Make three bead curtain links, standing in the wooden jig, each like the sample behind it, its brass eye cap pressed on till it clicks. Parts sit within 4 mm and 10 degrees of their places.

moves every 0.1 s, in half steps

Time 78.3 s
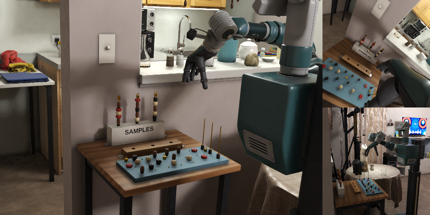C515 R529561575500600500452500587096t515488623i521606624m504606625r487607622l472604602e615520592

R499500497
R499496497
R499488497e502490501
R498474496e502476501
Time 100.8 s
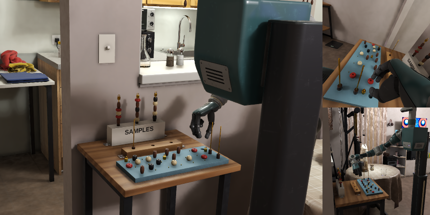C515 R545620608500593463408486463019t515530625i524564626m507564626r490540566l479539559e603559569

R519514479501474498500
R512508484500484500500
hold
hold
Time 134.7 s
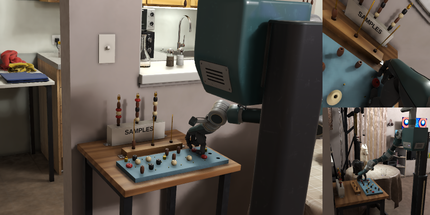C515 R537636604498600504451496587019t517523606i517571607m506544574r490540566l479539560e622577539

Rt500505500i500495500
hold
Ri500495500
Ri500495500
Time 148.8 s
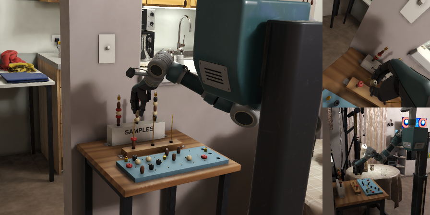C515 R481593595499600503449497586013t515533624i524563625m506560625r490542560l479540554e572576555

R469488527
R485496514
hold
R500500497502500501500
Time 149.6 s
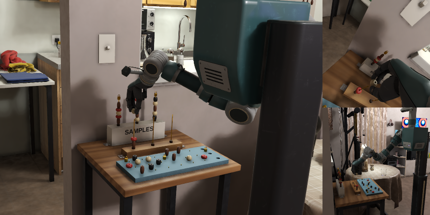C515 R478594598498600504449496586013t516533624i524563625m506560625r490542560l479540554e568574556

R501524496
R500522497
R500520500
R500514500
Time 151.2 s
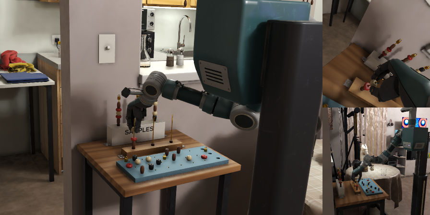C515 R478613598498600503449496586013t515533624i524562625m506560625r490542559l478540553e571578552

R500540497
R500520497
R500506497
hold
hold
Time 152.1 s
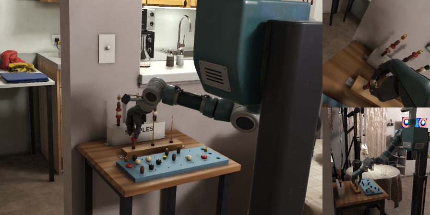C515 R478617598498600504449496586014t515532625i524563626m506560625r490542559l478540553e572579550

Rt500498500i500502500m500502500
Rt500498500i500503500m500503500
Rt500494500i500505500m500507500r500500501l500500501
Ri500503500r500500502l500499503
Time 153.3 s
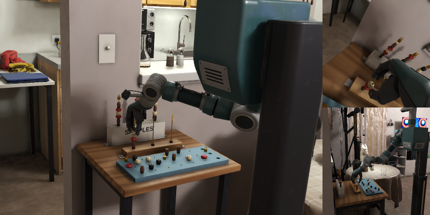C515 R478612598498600504449496586028t515525625i524568625m506568625r490541565l478539559e571578551

R501420496r500499501
R504416488
R509426480
R512448472
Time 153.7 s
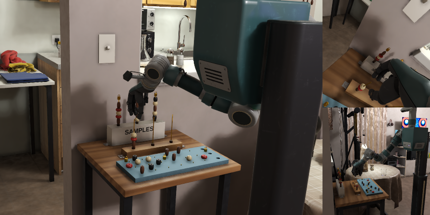C515 R480596596498600504449495586028t515525625i524568625m506568625r490540566l478539559e570576554

R512470472500500500500e508498506
R508488481
hold
hold
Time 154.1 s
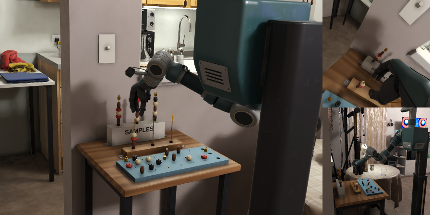C515 R481593593498600504449496586028t515525625i524568625m506568625r490540566l478539559e572576555

hold
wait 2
Rt500499500i499502500
Rt500491501i498511502m499492494
Rt500478502i496524502m499481478
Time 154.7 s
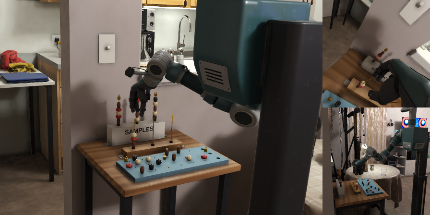C515 R481593593498600504449496586034t515519625i522576627m505562621r490540566l478539559e572576555

Rt500469499i494529499m500477461
Rt500473497i494524496m501486461
Ri496513496m501496475
Ri498505498
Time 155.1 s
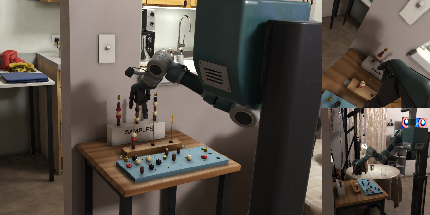C515 R481593593498600504449496586070t514489623i516604624m506544577r490540566l478539559e572576555

Rm500500496
Rt501499500
hold
R500502493t500508502i499491502
R506508475500498500500t500512502i500485502
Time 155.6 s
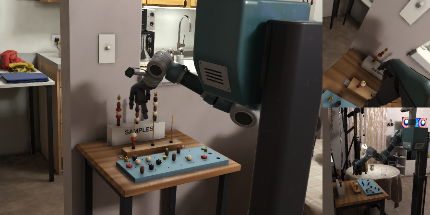C515 R481594592498600504449496586065t515491624i515600625m506543574r490540566l478539559e572576555

R508522454500496500500t500513501i500484496
R501546437500494500500t500510500i500489492
R490568427500494500500i500490485
R482580421i501490487
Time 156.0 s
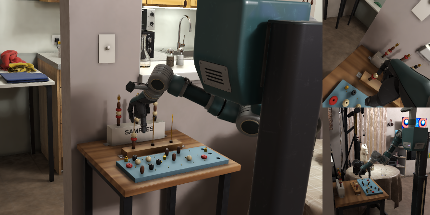C515 R481605578497600503446496584042t515505625i515580613m506543574r490540566l478539559e575581548

R481582423500496500500t500500497i501490492
R482582426t500505493i500497497e503522458
R483578434500496500500t501511484i501497499
R488564452t501510484i501497499
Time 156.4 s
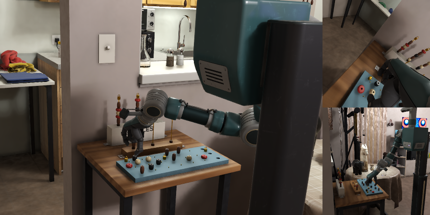C515 R477622564498600503444496582029t516514613i517573608m506543574r490540566l478539559e576586538

R492546467500498500500t500509489i500497500
R496522482t500503499i500499500
R499506494t499501500i500496499m500500498r500500499l501500499
Rt500502499i500499500m501500500r500500501l501500500
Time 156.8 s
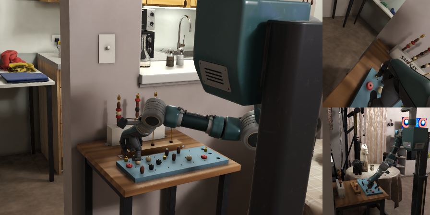C515 R476626561497600503443496582023t516519608i517570607m506543573r490540565l479539559e576588535

Rt500501498m500500501r500500501
R500502497t501502499i500502501m500500501
R500514497t501503500
R500526497
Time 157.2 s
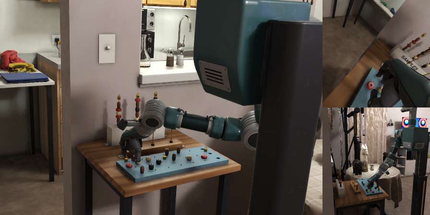C515 R477628561497600503443496582020t517522607i517571608m506543574r490540566l479539559e576588535

R501534498
R501532498
R501526498
R500518497
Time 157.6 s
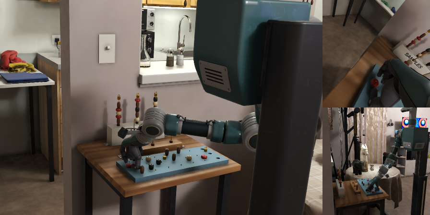C515 R477635561497600503443496582019t517523607i517571608m506543574r490540566l479539559e576588533

R500510497
hold
hold
Rt500503500i500496500
Rt500504500i500495500
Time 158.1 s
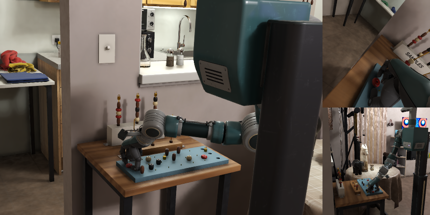C515 R477635561497600503443496582016t517524607i517569608m506543574r490540566l479539559e576589533

Ri500495500
Rt501503500i501495500
Ri501495500
Rt501502500i501495500
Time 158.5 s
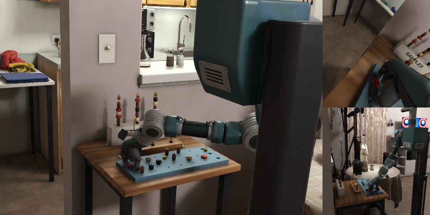C515 R477635561497600503443496582010t518528607i518563608m506543574r490540566l479539559e576589533

Rt500503500i500495500
Rt500500499i500499499
Rt500502498i501497498m500500498r500500498l500500498
Rt500503498i501497498m500500497r500500497
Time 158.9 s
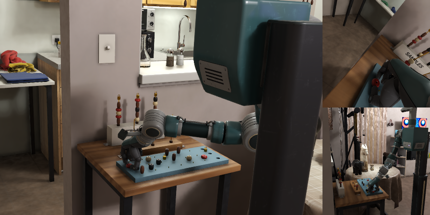C515 R477635561497600503443496582008t518529606i518561608m506543573r490540565l479539558e576589533

R498498499t500504499i500496499m500500497r500500497l500500497
R498490499m500500497r500500497
R498476499i501495498m500500497r500500497l501501498
R499458502m500500497r500500497l501501498e498494516
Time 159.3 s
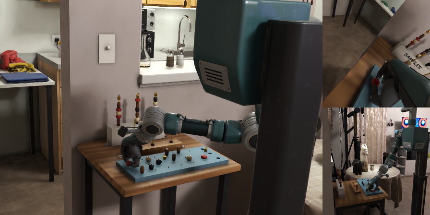C515 R477632561497600503443496582007t518530607i518562608m506544569r490540561l479540555e576588533

R502444511m500500497r500500497l500501498e497490525
R503432534500502500500
R502426556500504500500m500500497r500501498l500501498
R503426568500506500500
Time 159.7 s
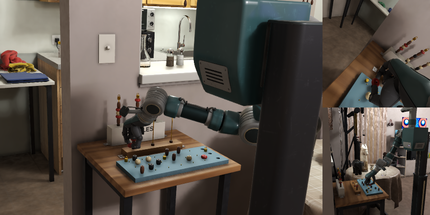C515 R477617571497600503445496583007t518530607i518562608m506544565r490541559l478541553e575586540

R505428572
R507428573501504498500m500501499r500501499
R507430573501506498500
R504438571500506500500
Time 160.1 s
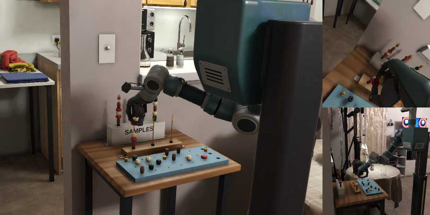C515 R479603587498600504448496586007t518530607i518562608m506544564r490541558l479541552e572580549

R500450566502504501500e487468542
R496468554
R494486540
R496496519
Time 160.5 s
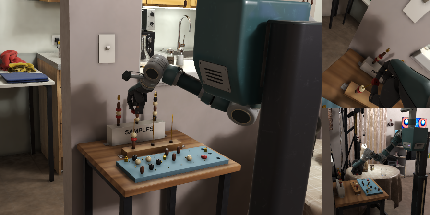C515 R478597598498600504449496586007t518530607i518562608m506544564r490542558l479541552e570575556

R498498503
hold
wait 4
R498500496
hold
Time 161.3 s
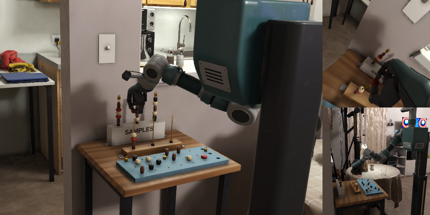C515 R478597599498600504449495586007t518530607i518562608m506544564r490542558l479541552e570574556

hold
R500502497
R501510496
R502520494
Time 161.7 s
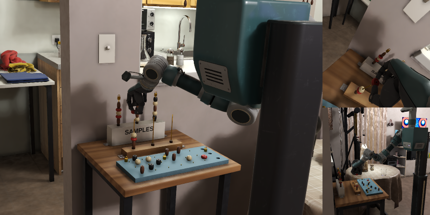C515 R478598598498600504449495586007t518530607i518562608m506544564r490542558l479541552e570575555

R501524496
R501522498
R502518501
R500514503
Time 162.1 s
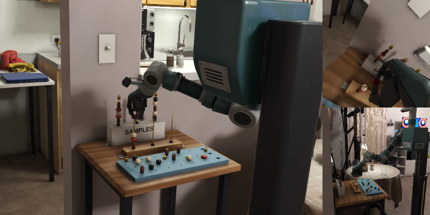C515 R478603598498600504449495586007t518530607i518562608m506544564r490542558l479541552e571576554

R500512500
R500510497
R498506496
hold
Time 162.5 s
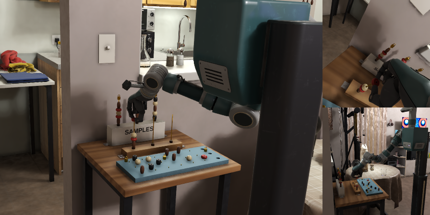C515 R478605599498600504449495586007t518530607i518562608m506544564r490542558l479541552e571577554

hold
hold
R501522498
R501546498
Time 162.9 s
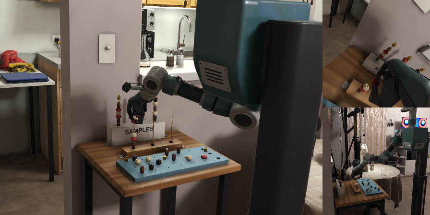C515 R478609599498600504449495586007t518530607i518562608m506544564r490542558l479541552e571577553

R500556497
R500548497
R500530497
hold
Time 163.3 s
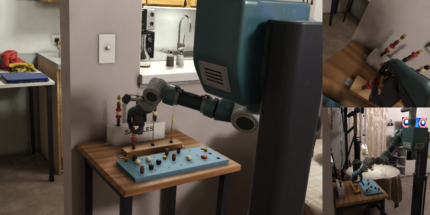C515 R478617599498600504449495586007t518530607i518562608m506544564r490542558l479541552e572579550

hold
hold
Rt500501499i500497498
Rt500500499i500499500
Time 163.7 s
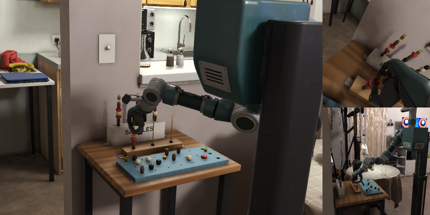C515 R478617599498600504449495586008t518530607i518562608m506544564r490542558l479541552e572579550

Rt500499500i500501500
Rt500498500i500502500
Rt500497500i500502500
Rt500497501i500503500
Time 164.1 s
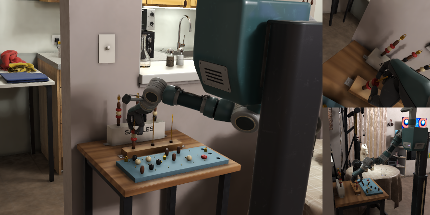C515 R478617599498600504449495586012t518527606i518564609m506544564r490542558l479541552e572579550

Rt499493500i499508499m500499504r500500502l500499502
Rt499496500m500500506r500500504l500498503
Ri499504499m500500506r500499503l500499502
Rm500500505r500500502l500500502
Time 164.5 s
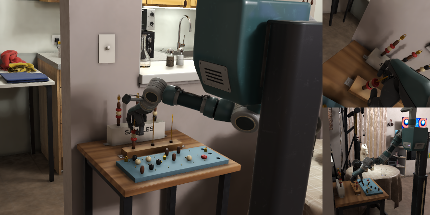C515 R478617599498600504449495586020t517523607i517571607m506544570r490541561l478540555e572579550

Rm500499504r500500502l500500502
hold
R500486497r500500502l500500502
R500464497r500500502
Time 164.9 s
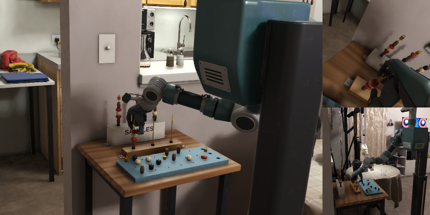C515 R478615599498600504449495586019t517523607i517571607m506543574r490541563l478540558e572579551

R499440494l500500502e497486518
R504418488r500500502e497482522
R509420480l501500501e500488517
R516446470r500499501l501499501e505498506
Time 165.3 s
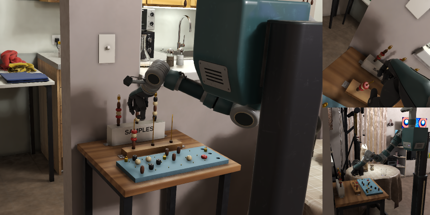C515 R480600596497600504449495586019t517523607i517571607m506543574r490541566l479540559e572576554

R514472470498500499500
R507490483
hold
hold
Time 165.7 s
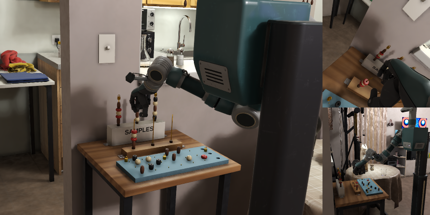C515 R481598593498600504449496586019t517523607i517571607m506543574r490540566l479539560e573577554

hold
Rt500499501i500501503m500500502
Rt500495508i500508511m499501512
Rt502483516i501521517m498514534
Rt499472515i504528512m499544546
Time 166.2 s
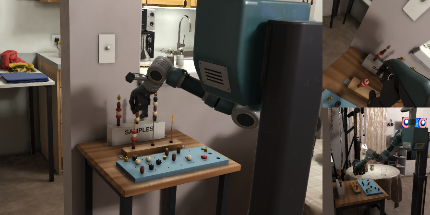C515 R481598593498600504449496586033t518516616i517583621m505545591r490540566l479539560e573577554

Rt500473507i505520505m501557535
Rt498484500i506508500m502545514
Rt498493498i504504499m501523501
Ri502503499
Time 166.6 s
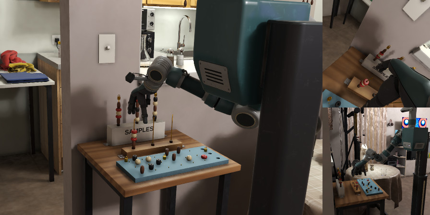C515 R481598593498600504449496586096t516489623i523603625m506603626r490540566l479539560e573577554

hold
hold
R513502485t500506501i500496501m500498500
R533510474t500513501i500489501m500493500
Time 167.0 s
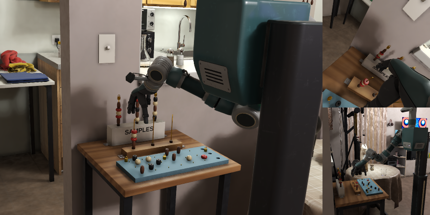C515 R482598592498600504449496586096t515490623i524604624m506606625r490540566l479539560e574577553

R558524477500502500500t500516501i500485501m500488500
R578538487t499514500i500487500m500488500
R587546495t499514500i500488500m500488500
R584550499t500513500i500488500m500488500
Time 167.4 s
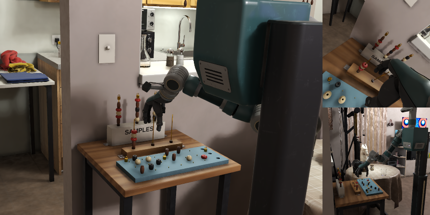C515 R498606590497600503450496587064t515509624i524586625m506591625r490540566l479539560e590581549

R569558500501502498500t500513500i500488500m500488500e577500481
R549564500t500510500i500488500m500488500
R527558500t500509500i500488500m500488500
R510546497t500508500i500493500m500488500
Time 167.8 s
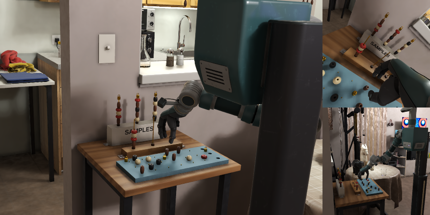C515 R509618590498600504451496587034t515523624i524570625m506575625r490540566l479539560e602582544

R502526497t500504500i500495500m500490500
R500508497t500502500i500497500m500495500
Rt500499500i500499500m501500500
Rt501504499i500497499m500498499r500500499l500500499
Rt500501500i500499500m500498500r499500500l500501500
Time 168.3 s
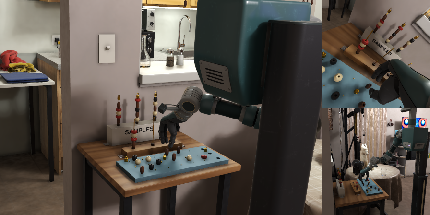C515 R510622590498600504451496587022t515527624i524565625m506566625r490540566l479539560e603582543

Rt500502500i500499500m500499500
R500506497t500505499i499497499m500497499r500500498l500500498
R500520497t500500501i500499500m500499500r500500501l500499500
R500530497t500503500i500498500m500498500r500500499l500500499
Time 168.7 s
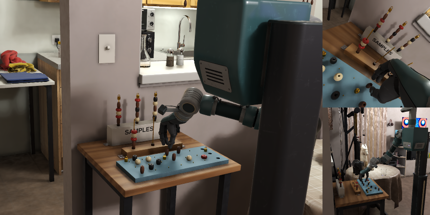C515 R510624590498600504451496587016t515531624i523562625m506563625r490540565l478539559e603582543

R500530497t500498501i500502501m500501501r500500501l500500501
R500528497t500499500
R500524497i500502500
R498516499
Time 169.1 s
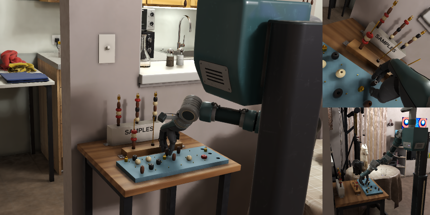C515 R510630590498600504451496587019t515530624i523564625m506564625r490540566l478539559e603583541

hold
hold
hold
R501498498
hold
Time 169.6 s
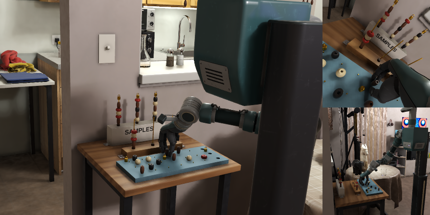C515 R510631590498600504451496587019t515530624i523564625m506564625r490540566l478539560e603584541

R501498498
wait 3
Rt500505500i500496500m500495500
hold
Rt500505500i500495500m500494500
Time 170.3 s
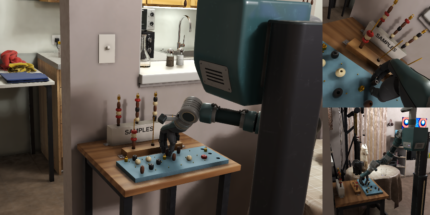C515 R510631590498600504451496587012t515533624i524561625m506560626r490540566l478539560e603583541

Rt500504500i500495500m500494500
Rt500504500i500495500m500494500
Rt500501500i500499500m500499500
Rt501506498i499498499m500499498r500500499l501500499
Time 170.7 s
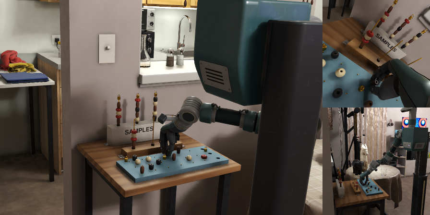C515 R510631590498600504451496587007t515534625i524558626m506555626r490540566l478539560e603583541

Rt501507497m500499498r500500497l501500497
R501494498t501508498i499495499m500497499
R500484497t500506498r500500497l501500497
R497470498i499494498m500497499r500500497
